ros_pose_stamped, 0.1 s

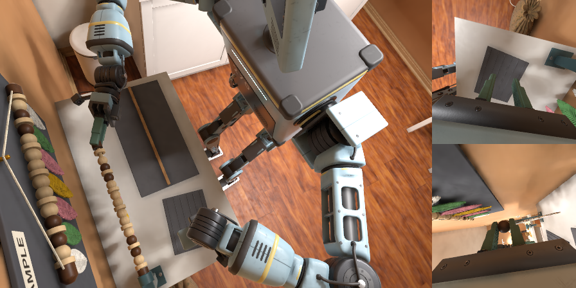R 573 -54 214, 56 83 1, 0 2 -100, 24. L 444 281 107, -1 1 -100, 99 -10 -1, 36. Base. Camera 549 265 919, -34 -22 -92, -84 51 19
right_pose: {position: {x: 0.5726, y: -0.0540, z: 0.2143}, orientation: {x: -0.670, y: 0.209, z: -0.202, w: 0.683}}
right_gripper: {position: 0.0237}
left_pose: {position: {x: 0.4440, y: 0.2811, z: 0.1069}, orientation: {x: -0.743, y: -0.670, z: 0.000, w: 0.007}}
left_gripper: {position: 0.0356}
base: {forward: 0.0000, left: 0.0000, turn_left: 0.000}

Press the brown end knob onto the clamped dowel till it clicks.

right_pose: {position: {x: 0.5732, y: -0.0505, z: 0.2143}, orientation: {x: -0.670, y: 0.209, z: -0.202, w: 0.683}}
right_gripper: {position: 0.0000}
left_pose: {position: {x: 0.4440, y: 0.2814, z: 0.1070}, orientation: {x: -0.743, y: -0.670, z: 0.000, w: 0.007}}
